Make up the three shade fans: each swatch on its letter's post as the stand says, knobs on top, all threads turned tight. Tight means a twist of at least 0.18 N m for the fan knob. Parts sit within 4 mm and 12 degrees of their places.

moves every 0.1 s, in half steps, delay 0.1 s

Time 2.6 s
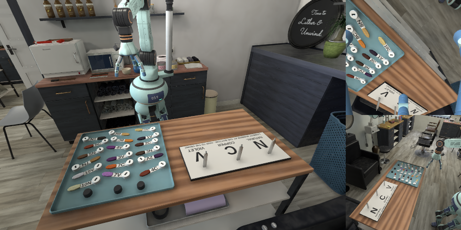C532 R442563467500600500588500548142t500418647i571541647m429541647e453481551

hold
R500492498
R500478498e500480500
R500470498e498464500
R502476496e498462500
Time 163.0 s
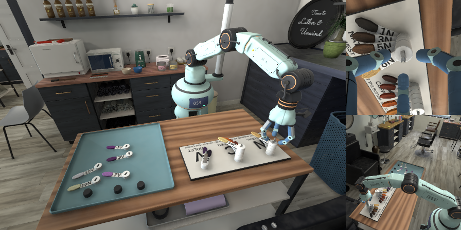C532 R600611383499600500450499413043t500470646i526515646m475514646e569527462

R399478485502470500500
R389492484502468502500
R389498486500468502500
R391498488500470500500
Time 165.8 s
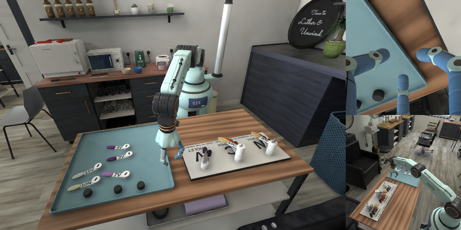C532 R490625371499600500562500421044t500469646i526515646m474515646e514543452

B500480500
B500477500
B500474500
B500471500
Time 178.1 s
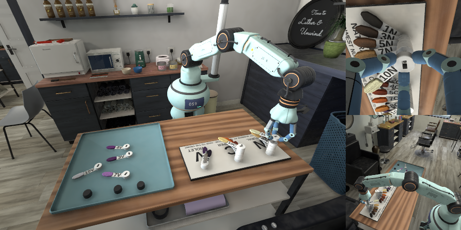C532 R602612384499600500465500406024t500481645i519511645m484510645e566528460

R500514500
R500516500
R500516500
R500510500
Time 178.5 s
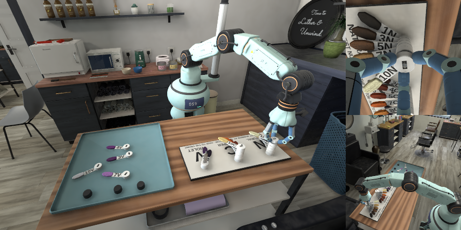C532 R602615384499600500465499407024t500481645i519511645m484510646e566529459

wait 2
R500500500t500515493i479488488m521489488
R500498500t500505498i492496497m507496497
Rt500499500i501500500m499500500
R500496500t500497500i502501500m497502500
R496482500500498500500t500495500i504502500m496503500
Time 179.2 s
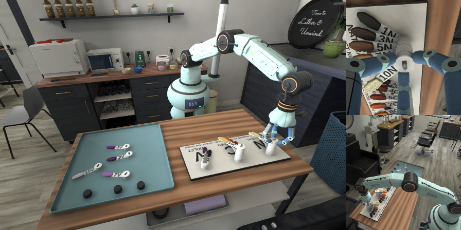C532 R602616384499600500465500406026t500480646i520512646m483510646e566530459

R488464501t500492500i506504500m492505500
R464454502500492500500m493504500
R439456502500484500500t500495501i502502501
R417472501500480500500
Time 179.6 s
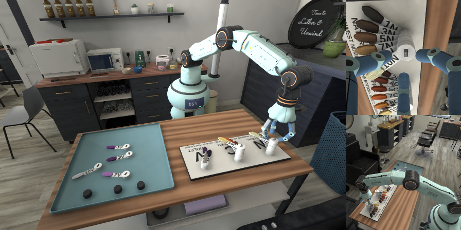C532 R599609384499600500468499405041t500472646i526515646m476514646e564524461

R399486501500476500500
R395494503502474500500
R395498503502474502500
R395500503500476502500
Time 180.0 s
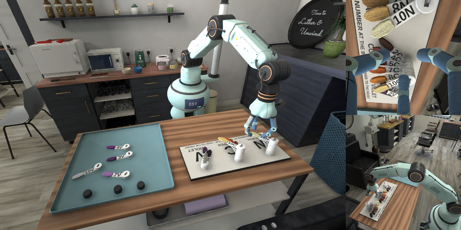C532 R579605385500600500484500401044t500470647i526515647m474516646e553514463

R393498503500474500500
R393500503500474500500
R395502503500476502500
R397504501500476502500
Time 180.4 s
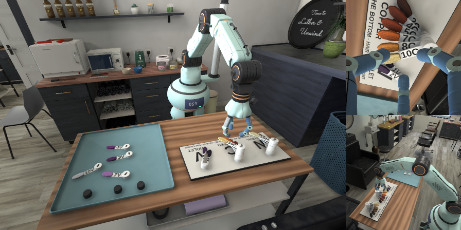C532 R555605386500600500504500400044t500470647i526515647m474516646e542508465

R395508503502474502500
R395512503502474502500
R395516503500474500500
R395520503500474500500
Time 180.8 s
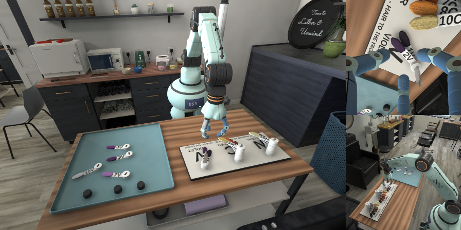C532 R533607386499600500523500403044t500470647i526515647m474516646e532506465

R397522503500476502500
R399522501500476502500
R399522501500474502500
R397524503500474500500
